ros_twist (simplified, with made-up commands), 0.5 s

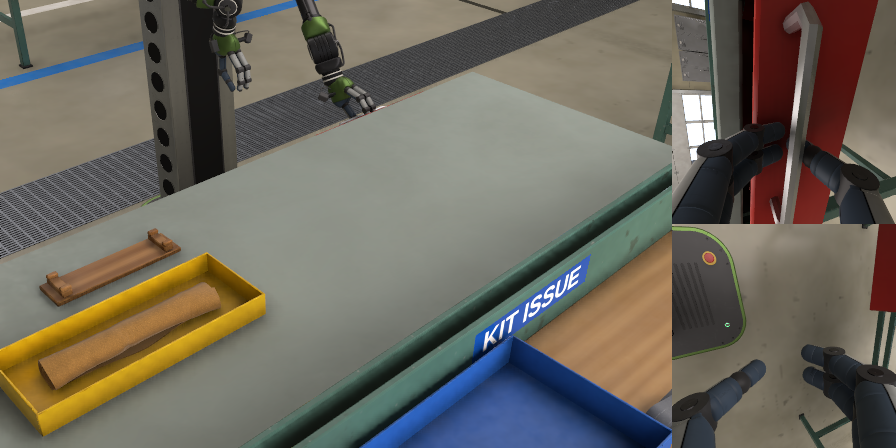R 215 -92 802, 37 -2 -93, 93 -3 37, 33, tips 0 -26 145, 12 24 146, -12 24 146. L 516 116 740, 94 -5 -35, -34 2 -94, 2, tips 0 11 145, 12 -8 146, -12 -8 146. Base. Camera 1860 -1442 1724, -57 61 -54, 72 69 2

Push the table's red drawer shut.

right_twist: {linear: {x: 0.000, y: 0.000, z: 0.000}, angular: {x: 0.00, y: 0.00, z: 0.00}}
right_gripper: {position: 0.033}
right_thumb: {thumb_x: 0.000, thumb_y: 0.000, thumb_z: 0.000}
right_index: {index_x: 0.000, index_y: 0.000, index_z: 0.000}
right_middle: {middle_x: 0.000, middle_y: 0.000, middle_z: 0.000}
left_twist: {linear: {x: 0.006, y: 0.001, z: 0.000}, angular: {x: 0.01, y: -0.01, z: 0.00}}
left_gripper: {position: 0.007}
left_thumb: {thumb_x: 0.000, thumb_y: 0.000, thumb_z: 0.000}
left_index: {index_x: 0.000, index_y: -0.007, index_z: 0.002}
left_middle: {middle_x: 0.000, middle_y: -0.006, middle_z: 0.001}
cmd_vel: {linear: {x: 0.000, y: 0.000}, angular: {z: 0.000}}
